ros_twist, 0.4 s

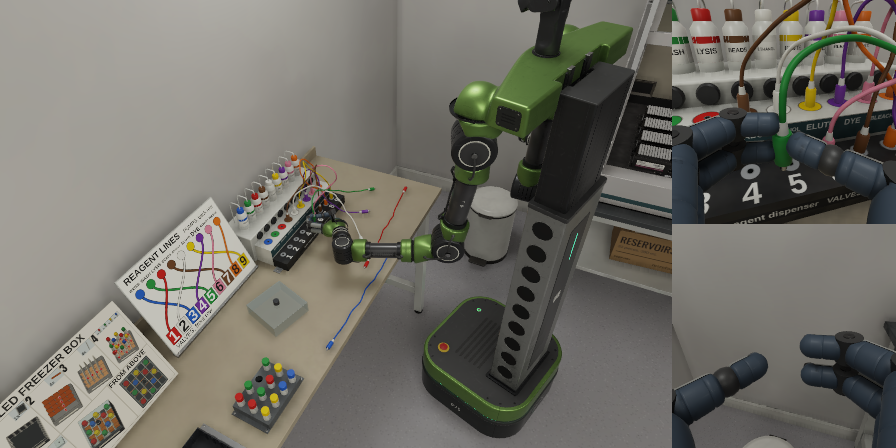R 329 -638 930, 53 -84 -6, -84 -54 8, 22, tips 0 -20 130, 12 19 131, -12 19 131. L 615 376 903, 100 3 -4, 2 -99 -10, 4, tips 0 10 124, 12 -11 129, -12 -11 130. Base. Camera -507 1256 2121, 56 -49 -67, -71 -70 -7

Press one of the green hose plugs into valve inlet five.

right_twist: {linear: {x: 0.001, y: 0.001, z: 0.000}, angular: {x: 0.00, y: 0.00, z: 0.00}}
right_gripper: {position: 0.022}
right_thumb: {thumb_x: 0.000, thumb_y: 0.000, thumb_z: 0.000}
right_index: {index_x: 0.000, index_y: 0.000, index_z: 0.000}
right_middle: {middle_x: 0.000, middle_y: 0.000, middle_z: 0.000}
left_twist: {linear: {x: 0.044, y: -0.011, z: -0.034}, angular: {x: 0.00, y: -0.01, z: 0.01}}
left_gripper: {position: 0.000}
left_thumb: {thumb_x: 0.000, thumb_y: -0.001, thumb_z: 0.003}
left_index: {index_x: 0.000, index_y: 0.001, index_z: -0.003}
left_middle: {middle_x: 0.000, middle_y: 0.000, middle_z: 0.000}
cmd_vel: {linear: {x: 0.000, y: 0.000}, angular: {z: 0.000}}
